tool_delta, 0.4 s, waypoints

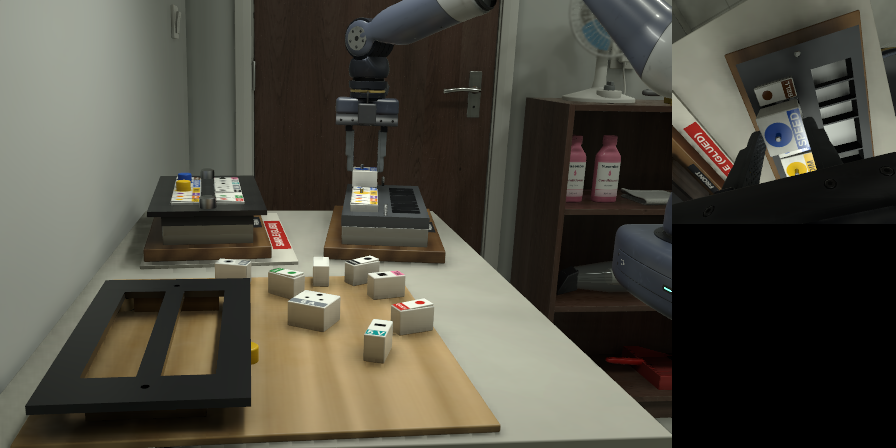R 58 188 1260, 0 100 0, 100 0 -5, 44. Base. Camera 308, 1 23 97, 100 -2 0

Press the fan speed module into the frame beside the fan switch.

R500501502500500500490 B500500500
